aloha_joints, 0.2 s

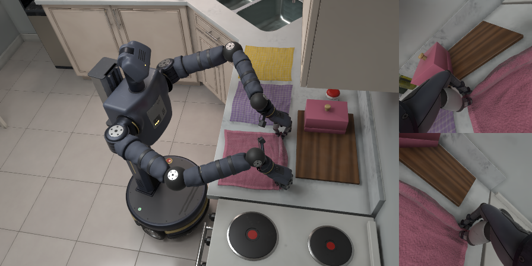R joints 87 18 -73 55 -114 66 -160, 744 -100 927, 0 0 -100, 96 29 1, 2, tips 14 36 125, 26 52 126, 6 54 127, -10 40 66, -21 39 59. L joints 108 27 -109 82 71 -70 77, 671 146 927, 1 0 -100, -96 -29 -1, 2, tips 15 -35 125, 25 -52 126, 7 -53 127, -10 -40 66, -21 -39 60. Torso joints 573. Base. Camera 891 -865 2196, -35 54 -77, 90 42 -11
[1.883, 0.472, -1.911, 1.438, 1.233, -1.220, 1.351, 0.02, 0.015, -0.035, 0.125, 0.025, -0.052, 0.126, 0.007, -0.053, 0.127, -0.010, -0.040, 0.066, -0.021, -0.039, 0.060, 1.520, 0.307, -1.276, 0.954, -1.986, 1.153, -2.792, 0.03, 0.014, 0.036, 0.125, 0.026, 0.052, 0.126, 0.006, 0.054, 0.127, -0.010, 0.040, 0.066, -0.021, 0.039, 0.059, 0.573, 0.000, 0.000, 0.000]

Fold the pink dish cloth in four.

[1.875, 0.469, -1.915, 1.435, 1.232, -1.216, 1.351, 0.00, 0.020, -0.073, 0.106, 0.018, -0.031, 0.116, 0.004, -0.033, 0.114, -0.010, -0.040, 0.063, -0.021, -0.039, 0.057, 1.514, 0.304, -1.278, 0.945, -1.985, 1.149, -2.798, 0.00, 0.017, 0.052, 0.119, 0.022, 0.041, 0.122, 0.005, 0.045, 0.122, -0.010, 0.040, 0.065, -0.021, 0.039, 0.059, 0.572, 0.000, 0.000, 0.000]
